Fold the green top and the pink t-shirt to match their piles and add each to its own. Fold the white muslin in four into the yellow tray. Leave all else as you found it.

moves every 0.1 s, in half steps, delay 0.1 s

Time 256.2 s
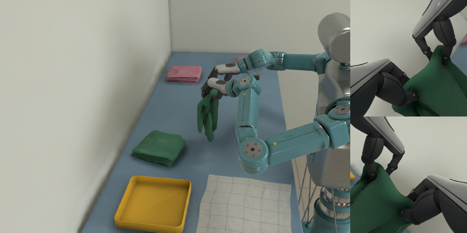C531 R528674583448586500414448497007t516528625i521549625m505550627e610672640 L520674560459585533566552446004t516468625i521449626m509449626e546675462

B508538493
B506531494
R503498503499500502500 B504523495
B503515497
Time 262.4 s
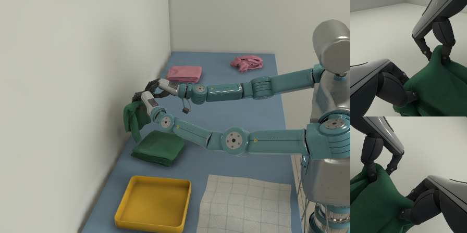C531 R461680592414543526453412491007t516529625i521550625m504550627e585681595 L449680571430543557518588456004t517467625i521448626m509449626e543677489

hold
hold
R500498500
hold
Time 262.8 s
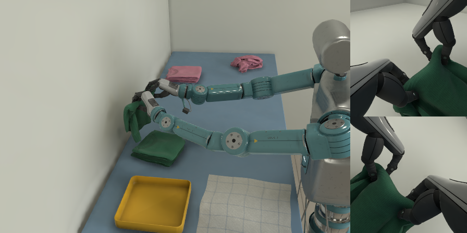C531 R461680592414543526453412490007t516529625i521550625m504550627e585681595 L449680570430543557518588456004t517467625i521448626m509449626e543677489

hold
hold
hold
R503500500 L501500498
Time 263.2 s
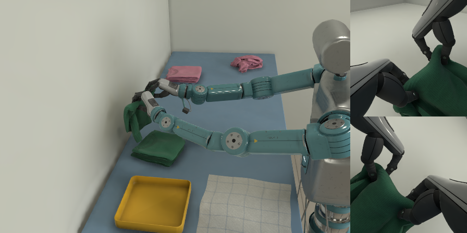C531 R461680592414543526453412490007t516529625i521550625m504550627e585681595 L449680570430543557518588456004t517467625i521448626m509449626e543677489

hold
L501500498
hold
hold
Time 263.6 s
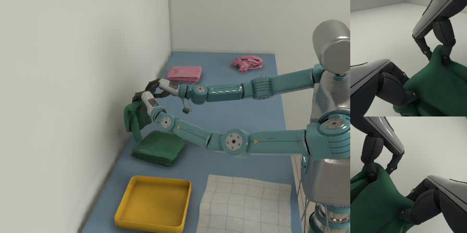C531 R461680592414543526453412490007t516529625i521550625m504550627e585681595 L449680570430543557518588456004t517467625i521448626m509449626e543677488

L500500500
hold
hold
hold
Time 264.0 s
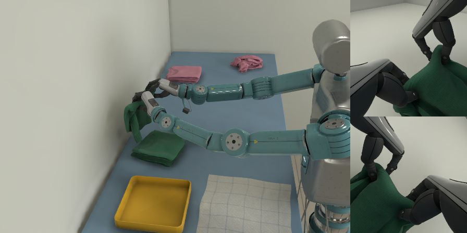C531 R461680592414543526453412490007t516529625i521550625m504550627e585681595 L449680570430543557518588456004t517467625i521448626m509449626e543677488

hold
hold
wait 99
B501500500
B507499500
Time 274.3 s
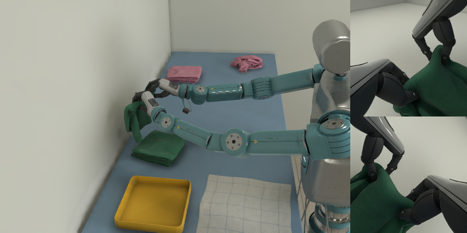C531 R461680592413543526453412490007t516529625i521550625m504550627e585681595 L449680570430543557518588456004t517467625i521448626m509449626e543677488

B514499500
B514500500
hold
hold
